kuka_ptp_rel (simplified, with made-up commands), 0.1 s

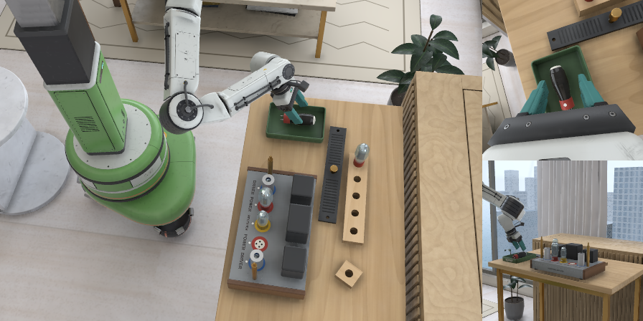R joints 100 71 -120 132 -153 68 66, 642 -160 78, 49 -17 -85, -33 -94 0, 60. Torso joints 462. Base. Camera 469 -1087 1427, -1 49 -87, 100 -3 -3

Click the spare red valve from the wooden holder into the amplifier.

PTP_REL {A1 -0.98, A2 -0.98, A3 2.02, A4 0.38, A5 -0.94, A6 3.95, A7 2.99}
